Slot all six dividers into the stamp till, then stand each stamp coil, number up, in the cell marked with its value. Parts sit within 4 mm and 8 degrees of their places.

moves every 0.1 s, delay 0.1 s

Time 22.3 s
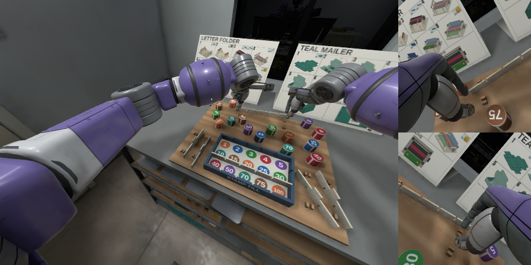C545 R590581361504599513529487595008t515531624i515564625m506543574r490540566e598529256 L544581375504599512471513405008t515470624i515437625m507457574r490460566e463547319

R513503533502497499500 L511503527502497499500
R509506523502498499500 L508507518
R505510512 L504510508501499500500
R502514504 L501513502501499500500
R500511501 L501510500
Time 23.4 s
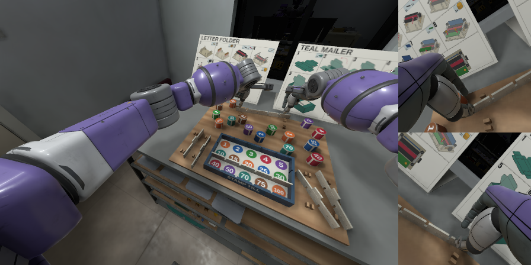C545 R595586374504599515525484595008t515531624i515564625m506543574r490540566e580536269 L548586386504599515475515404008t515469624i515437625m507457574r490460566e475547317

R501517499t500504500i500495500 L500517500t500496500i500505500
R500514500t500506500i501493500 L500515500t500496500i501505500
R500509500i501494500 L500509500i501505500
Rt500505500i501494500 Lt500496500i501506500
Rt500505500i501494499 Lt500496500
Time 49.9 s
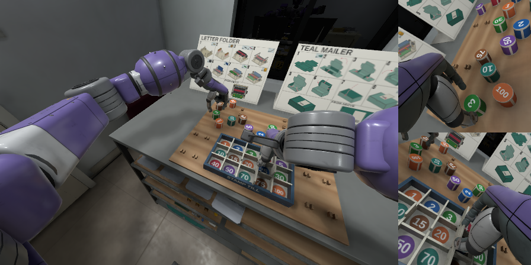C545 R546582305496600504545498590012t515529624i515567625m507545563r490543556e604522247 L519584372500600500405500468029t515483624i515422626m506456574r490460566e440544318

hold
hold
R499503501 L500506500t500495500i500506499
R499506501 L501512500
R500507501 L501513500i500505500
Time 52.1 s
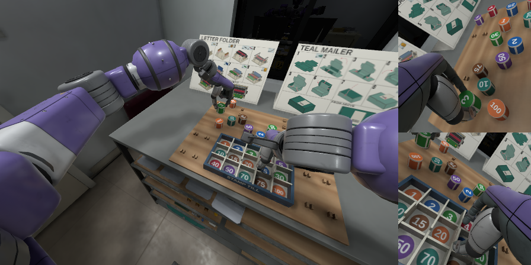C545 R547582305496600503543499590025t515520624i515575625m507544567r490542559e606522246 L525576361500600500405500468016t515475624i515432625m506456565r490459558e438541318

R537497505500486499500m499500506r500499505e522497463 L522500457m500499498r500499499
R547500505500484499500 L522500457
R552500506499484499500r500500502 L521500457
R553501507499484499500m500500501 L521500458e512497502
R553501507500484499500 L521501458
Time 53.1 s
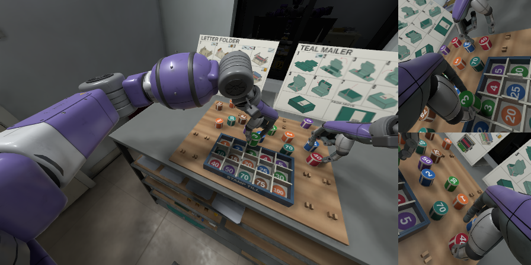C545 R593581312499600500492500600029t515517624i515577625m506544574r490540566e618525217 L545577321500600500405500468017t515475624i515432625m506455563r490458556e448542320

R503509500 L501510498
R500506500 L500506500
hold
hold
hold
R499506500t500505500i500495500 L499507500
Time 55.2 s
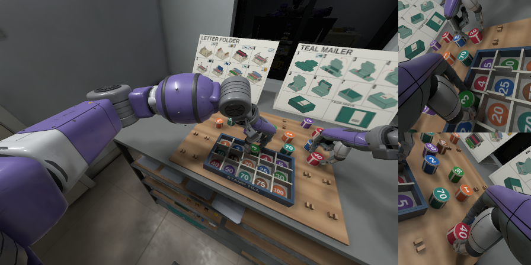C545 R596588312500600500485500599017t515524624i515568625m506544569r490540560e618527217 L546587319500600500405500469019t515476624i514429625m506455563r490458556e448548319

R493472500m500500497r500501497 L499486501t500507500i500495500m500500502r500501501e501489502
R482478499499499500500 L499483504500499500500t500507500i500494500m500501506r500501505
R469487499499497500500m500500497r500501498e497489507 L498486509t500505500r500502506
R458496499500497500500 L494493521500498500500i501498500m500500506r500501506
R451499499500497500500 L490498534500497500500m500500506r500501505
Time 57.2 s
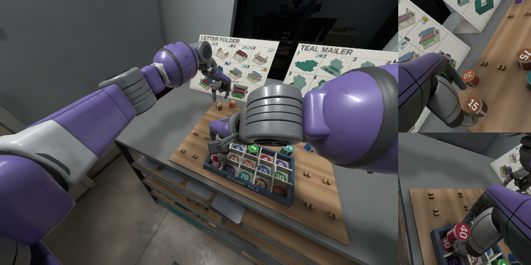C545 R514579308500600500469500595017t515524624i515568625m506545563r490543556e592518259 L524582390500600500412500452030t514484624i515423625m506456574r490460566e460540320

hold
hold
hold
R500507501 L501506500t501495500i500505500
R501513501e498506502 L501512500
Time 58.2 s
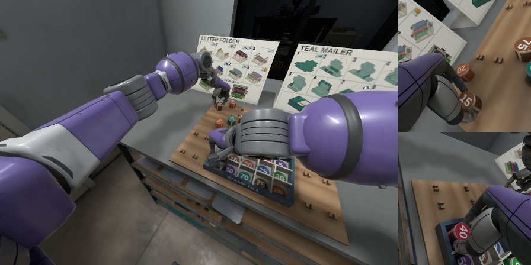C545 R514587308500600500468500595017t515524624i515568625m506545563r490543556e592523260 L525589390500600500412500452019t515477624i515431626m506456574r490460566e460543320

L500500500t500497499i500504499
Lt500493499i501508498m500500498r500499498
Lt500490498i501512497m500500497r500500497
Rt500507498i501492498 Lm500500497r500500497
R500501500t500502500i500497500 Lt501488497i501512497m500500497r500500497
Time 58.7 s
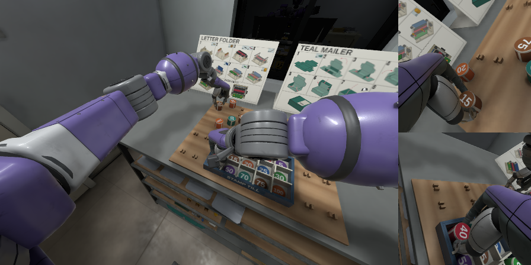C545 R514587308500600500468500595017t515524624i515568625m506545563r490543556e592523260 L525589390500600500412500452017t515476624i515433625m507456571r490460563e460543320

Rt500499500i500501500 L500499500m500500497r500500497
Rt500499500i500502500 L500491500m500500497r500500497
R500499500t500498500i500502500 L500481500m500500497r500500497
R500493500t500497500i500502500 L499473498499499500500e494485501
R501486500t500494500i500505500m500500502r500499501 L498471494499497500500m500500497r500499497
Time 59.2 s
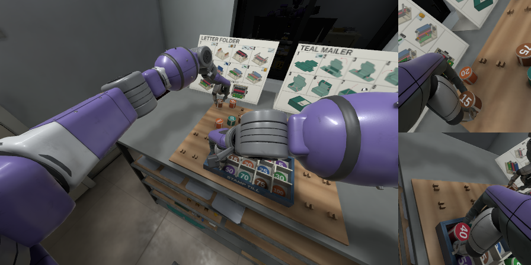C545 R514587308500600500468500595021t515522624i515571625m506545563r490543556e592523260 L525584390500600500412500452017t515476624i515433625m507456567r490460559e460542320

R503484501i500506500m500499506r500499505 L494478484500495500500
R506486504500498500500t500496500r500497507 L491489474500493500500m500500497
R516492511500494500500m500500506r500498507 L489497466500492500500m500499498r500499499
R528498518500491500500i500501500m500500506r500499505 L491500461499492500500
R538500524500490500500e516499483 L494501457499492500500e467499494
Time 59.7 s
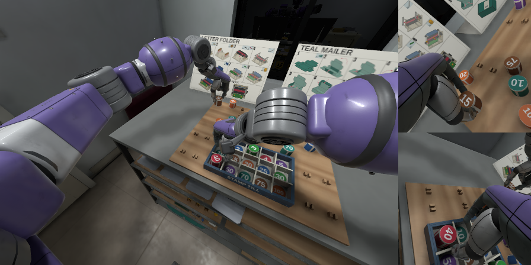C545 R521581313500600500460500592029t515516624i515577625m506544571r490540564e597520256 L520576375500600500420500441017t515476624i515433625m507455563r490458556e440539319

R542500527500491500500 L496500456499492500500
R544499528500491500500m500500501r500500501 L499500454499492500500
R544501527500490500500 L501501453499492500500
R546500529501489500500 L504500451499491500500
R546500529501489500500 L507500450499491501500
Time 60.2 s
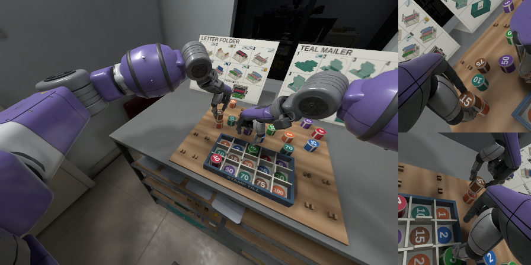C545 R542581327500600499446501584029t515516624i515577625m506544574r490540566e602522250 L520576352500600501429500430017t515476624i515433625m507455563r490458556e431539317

R545500529501490499500 L510500449499492501500e508499503
R545501529500490499500 L512500447499492500500e515498505
R543500528500490499500 L514500447499491500500
R540500526501490499500 L515500449500491500500
R531502520501491499500 L514502459500493500500
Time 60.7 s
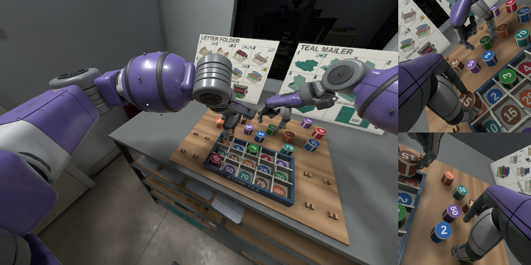C545 R566580342500600499431500573029t515516624i515577625m506544574r490540566e599530254 L526576324500600500442500419017t515476624i515433625m507455563r490458556e436539318

R520505512500493499500 L511504471499494500500
R509507506 L506509485499496501500t500489498r500499500
R503509502501499499500e498501501 L502511494
L500508499
R500501500500500500500
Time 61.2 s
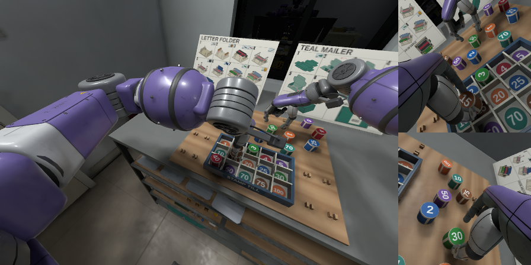C545 R573584347500600500425500566029t515516624i515577625m506544574r490540566e593534260 L530580314500600500448500415018t515476624i515433625m507455563r490457556e447542320

R500501500
L500500500
hold
hold
R500506501t500505500i500495500 L500507500
R500512501 L501513500
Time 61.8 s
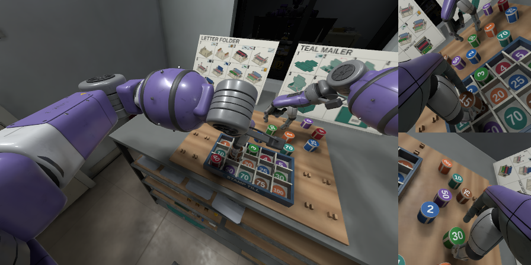C545 R573584347500600500425500566029t515516624i515577625m506544574r490540566e593534260 L530580314499600500448500415018t515476624i515433625m507455563r490457556e447542320

R500513501t500505500i500494500 L500515501
R500510500t500504500i500494500 L500512501
Rt500504500i500494500 L500508500
Rt500504500i500494500 L500505500
R500500500t501500500i500498500
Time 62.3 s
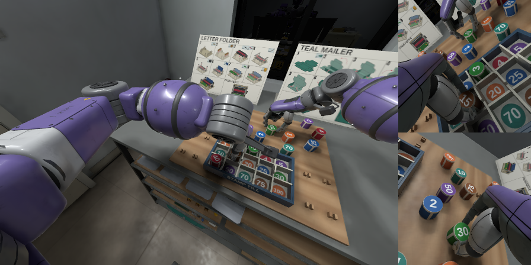C545 R573589347500600500425500566019t515522624i515569626m506544574r490540566e592537261 L530586314499600500448500415018t515476624i515433625m507455563r490457556e447546319

Rt501504499i501494498r500500499 L500501500
Rt501509498i502490497m500500497r500500497
Rt500512497i501489497
R500499500m500500497r500500497 Lt500491498i502509498
R500494500t501512498m500500497r500500497 Lt500497500i501503500
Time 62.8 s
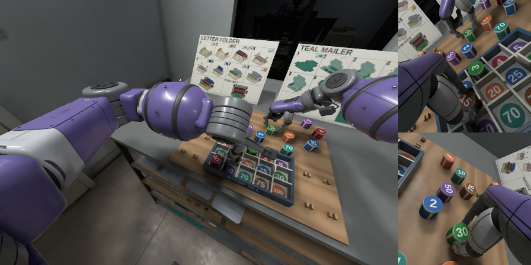C545 R573590347500600500425500566017t515523624i516567625m506544572r490540564e592537261 L530587314499600500448500415018t515476624i515433625m507455563r490457556e447546319

R500487500m500500497 Lt500501500i500499500
R500480500i502489498m500500497r500500497 Lt500501500
R500475499500501500500 L500499500t500502500i499498500
R499476493500505500500i502489497m500500497r500501497 L500494500t500502500i500497500
R497481484500510500500e523484478 L500487500t500505500i500493500m500500502r500501501
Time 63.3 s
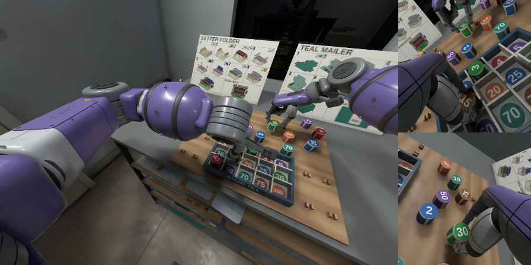C545 R573582347500600500426500567017t515524624i515568626m506544567r490540559e593533260 L530587314499600500448500415021t515479624i515431625m507455563r490457556e447546319

R495490473500513500500e530484467 L500485502i500493500m500501506r500501505
R492496465500514500500m500501497r500501498e530486463 L499486506500501500500i500495500r500501505e495489502
R490500460500514501500e527488461 L496492517500502500500m500500506r500501505
R489500459500514501500e522488463 L494497529500504500500m499500506r500501505
R489501458499514501500e518488464 L492501539500505499500r500501504
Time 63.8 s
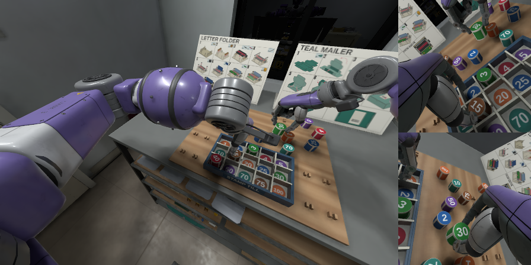C545 R570576332501600501443500582017t515524624i516567625m506545563r490542556e608525243 L529580318499600500446500416029t514483624i515423625m507456569r490458561e444542320

R489500456499514501500e515488465 L490500547500505499500r500501503
R489500456499514501500 L490500549500505500500m500500501
R489500457499515500500 L490500550500505500500
R491500462499515500500 L491500547500504499500
R492501468500514501500 L491500543501504499500
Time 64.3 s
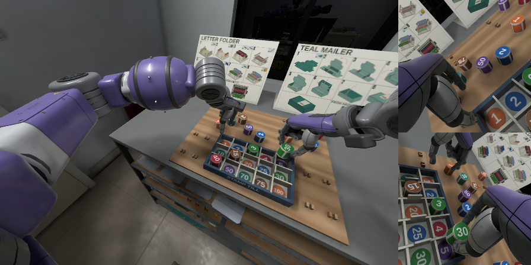C545 R565576309501600500468500595018t515524624i516567625m506545563r490542556e616520225 L524581342499600499438499421029t514484624i515423625m506456574r490460566e434541318

R494504478499511501500 L493502532501504500500
R496507486499508500500 L495505521501503500500
R498509494499504500500 L498507509
R500509498 L500508503
R500506500 L501506500500500500500
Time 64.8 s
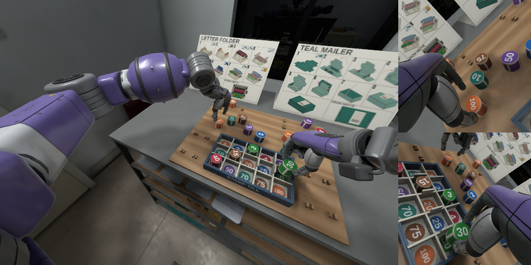C545 R562579298500600500485500599017t515524624i516567625m506545563r490542556e618521219 L521583357500600500434500425029t514484624i515423625m506456574r490460566e433541317

hold
hold
hold
R501507499e500500500 L499506500t500495500i500505500
R501513499 L499512500
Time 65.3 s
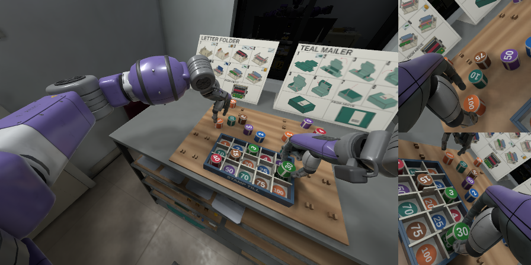C545 R562581298500600500485500599017t515524624i516567625m506545563r490542556e618522219 L521584357500600500434500425029t514483624i515423625m506456574r490460566e433542317

R500515499 L500513500t500495500i500505500
R500512500 L500510500t500495500i500505500
R500509500 L500506500i500505500
R500505500 Lt500496500i500505500
Lt501500500i500501500
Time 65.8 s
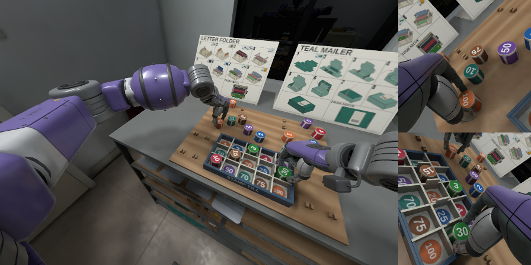C545 R562587297500600500485500599017t515524624i516567625m506545563r490542556e618525220 L521590357500600500434500425019t515477625i515430626m506456574r490460566e432545316

Lt501495499i501505499
Lt501491498i501509498m500500497r500500497
Lt500488497i501512497
Rt501508498i501492498r500501500 Lm500500497r500500497
R500501500t500503500i500497500 Lt500488497i501512497m500500497r500500497
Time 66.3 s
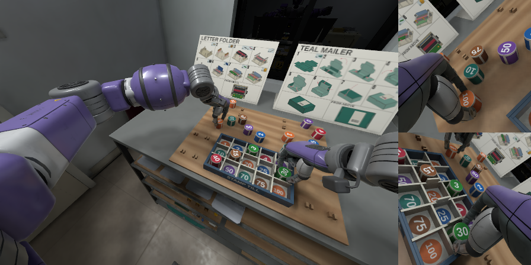C545 R562587297500600500485500599018t515524624i515567625m506545563r490542556e618525220 L521590357500600500434500425016t515475624i515431625m506456571r490460563e432545316

Rt500499500i500501500r500499500 L500499500m500500497
Rt500499500i500501500r500499500 L500493500i502512497m500500497r500500497
Rt500498500i500501500 L500485500e500490502
R501494500t500497500i500502500 L501477500m500500497r500499497
R501486500t500493500i500506500m500500502r500500502 L501474497500501500500
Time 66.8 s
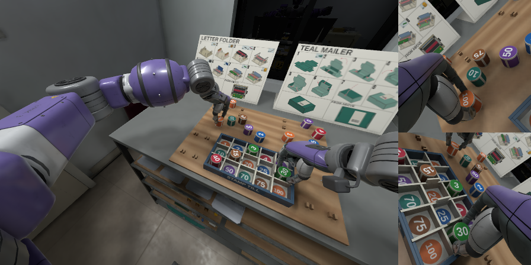C545 R562587297500600499485501599020t515522624i515570626m506545563r490542556e618525220 L521585357500600500434500425016t515475624i515431625m506456567r490460559e432542317

R502483502501501500500i500507500m500499506r500499505 L505477490500504500500
R504487505500503500500t500496500m500498507r500499506 L509485481500506500500m500499498r500499498
R512492514500507500500t500499500m500499507r500499506e498492505 L515491470500507500500
R521497524500510500500m500500505r500499505 L519498463500508500500
R528500532500511500500m500500504 L520501460500508500500t501489498m500499499r499499499
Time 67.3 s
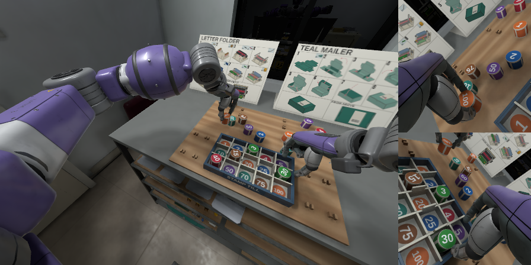C545 R566581302500600500492500600029t515516624i515577626m506543571r490541563e617522220 L526576347500600500427500431017t515475624i515431625m506455564r490458556e434539318

R533501537500512500500r500500502 L521501458500508500500
R535500539501512499500m500500501e495499519 L521500458499508500500e517497504
R535500539501511499500e492498521 L521500458499508500500e518496504
R535499539501511499500e491500523 L521499458500508500500e522501503
R534500539500512500500e489502525 L521500458500508500500e523503503
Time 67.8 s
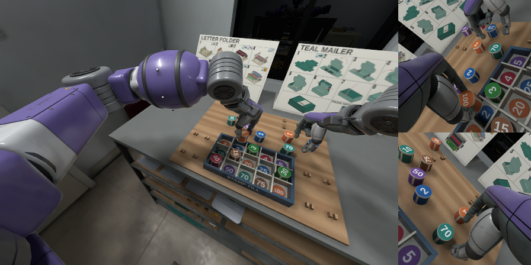C545 R584581322500600500514500599029t515516624i515577626m506543574r490540566e614521230 L538576324500600500418500443017t515475624i515432625m506454563r489457555e442538320

R535500540501512500500e487504528 L521500458499509500500
R535500540501512499500e485505528 L521500458499509500500
R536499540501512499500e481503532 L521499457500508500500
R534501538500512499500 L520500459500508500500
R533500538501512499500 L519500461500508500500
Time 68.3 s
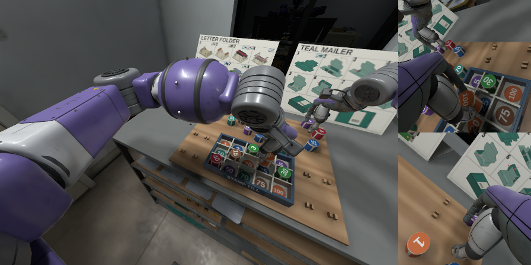C545 R603580344499600499536501593029t515516624i515577626m506543574r490540566e606523245 L550576301500600500410500457017t515475624i515432625m506454563r489457555e457539321

R531500535501511499500 L517501466500508500500
R523502527501510499500 L513503475500507500500
R514505517501508499500 L508506484499505500500
R508507509500505499500 L504508491
R503509504 L501509497500501499500
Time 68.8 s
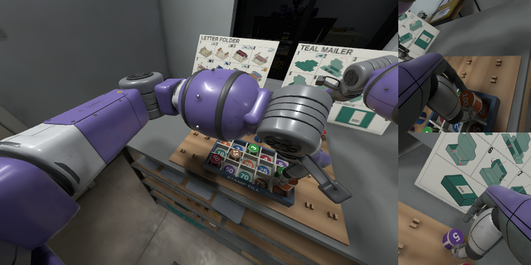C545 R615582358499600500552500586029t515516624i515577626m506543574r490540566e590529262 L557578287500600500405500468017t515475624i515432625m506454563r489457555e470541319

R501506501 L500507500
L500503500500500500500
R500500500 L500500500
hold
Rt500502500i500497500
R499506499t500505500i500495500 L499506501
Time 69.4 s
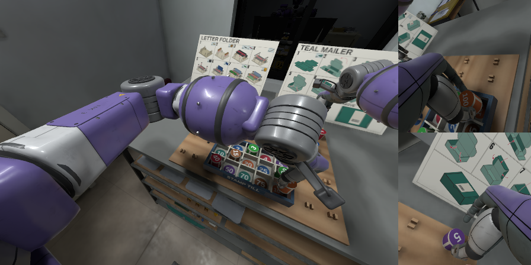C545 R615584358500600500552500585029t515516624i515577626m506543574r490540566e588531264 L557580287500600500405500468017t515475624i515432625m506454563r489457555e470543319

R499512498501500500500t500505500i500495500 L499513501t502488497
R500513498t500505500i500494500 L499515500
R500510499t500504500i500494500 L500513500
R500506500t500504500i500494500 L500509500e499501500
Rt500504500i500497500 L500505500e499499500
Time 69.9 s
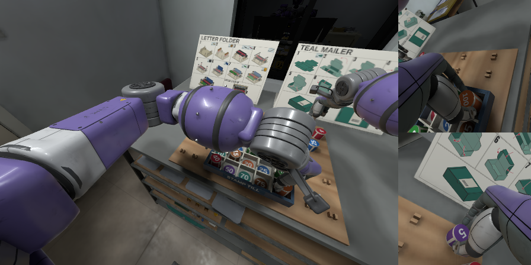C545 R615588358500600501552500585019t515522624i515570626m506543574r490540566e590533263 L557586287500600500405500468017t516475624i515432625m506454563r489457555e469546318

Rt500503499i500496499 L500502500
Rt500507498i501491497m500500498r500500498
Rt501511497i502488496m500500497r500500497
Rm500500497
R500499500t501512498i501490498m500500497r500500497 Lt500491498i501509498
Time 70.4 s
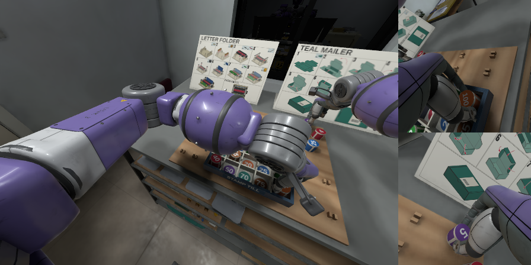C545 R615590358500600501552500585017t515523624i515567625m507543572r490540564e589533263 L557587287500600500405500468017t516475624i515432625m506454563r489457555e468546318

R500492500m500500497r500500497 Lt500497499i500504499
R500483500m500500497 Lt500501500i500499500
R499475498500499500500i501489497m500500497r500501497 Lt500501500i500499500
R499472495500497500500 L500499500t500502500i500498500
R496477487500492500500m500500497r500501497e520482482 L500493500t500503500i500498500
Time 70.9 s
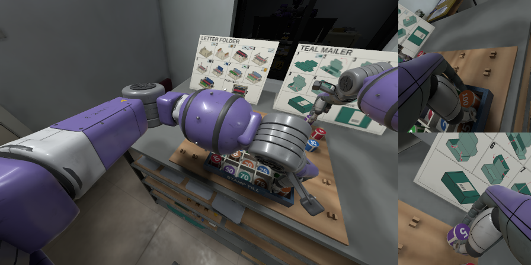C545 R615583358500600500552500585017t515524624i515568625m507543567r490541560e591530262 L557587287500600500405500468019t515476624i515430625m506454563r489457555e468546318

R493487477500488500500 L500486500t500506500i500495500m500500501r500500501
R488495469499486500500 L500485503t500506500i500494500m500501505r500501505
R484499464499486500500m500501498r500501499 L501487508500499500500m500502507
R479500463500485500500 L501492521500497500500m500502508r501501505
R476501464500485501500e522497463 L502497534500496500500m500500505r501501505
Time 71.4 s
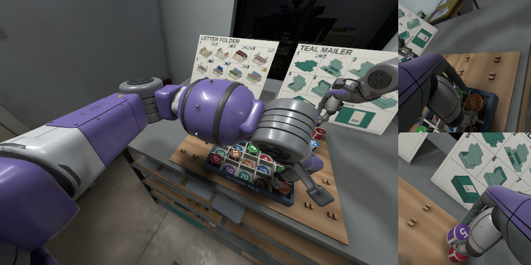C545 R610576345501600500533499594017t515524624i515567625m507544564r490542557e605524246 L557582289500600500405500468028t515483624i515423625m506456568r489458559e468543319

R474501465499485501500e517497467 L502500546500495500500m500500504r500501505
R471501466499485501500e514498470 L502500553500495500500r500501504
R468500468499485501500e511498474 L503499555501496500500
R465501469499485500500e509499478 L503500555501496500500
R462501471499485500500e506500482 L503500554500495500500
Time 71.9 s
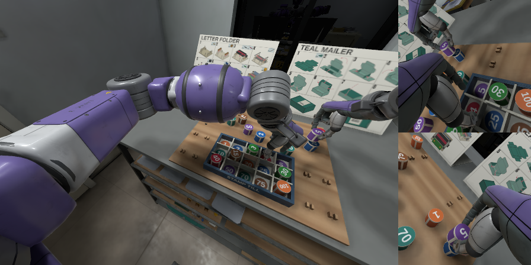C545 R596576326501600501506499600017t515524624i515567625m507544563r490543556e614522229 L558580313500600500408500460029t515483624i515423625m506457574r490460566e462541320

R460501473499485501500e504500487 L502501551500495500500
R457501475499485501500 L502502540501496500500
R458500478500485501500 L501503526501496499500
R465503483500487501500 L501507513
R476505489499489500500 L500509504
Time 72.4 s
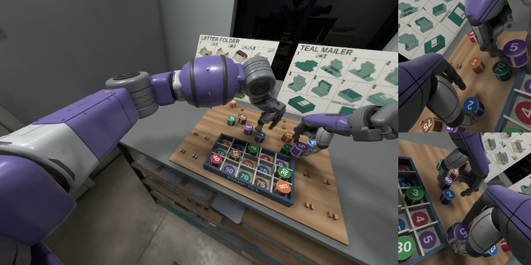C545 R574576312501600501478499598017t515524624i515567625m507544563r490543556e617522223 L558581336500600500412500453029t515483624i515423625m506457574r490460566e462541320

R487509494499493500500 L500507500
R495511498
R499508500500499501500
R500503500
hold
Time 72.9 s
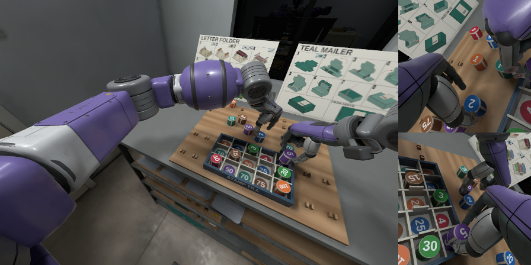C545 R567580308500600500468500595017t515524624i515567625m507544563r490543556e617524223 L558584337500600500412500452029t515483624i515423625m506457574r490460566e462543320

hold
R500506500 L500506500t500498500i500502500
R500513500t500511498m500501500r500501499 L500512500500500501500t500495500i500505500
R500515500e499503503 L500514500
R500512500 L501510500t500496500i500505500
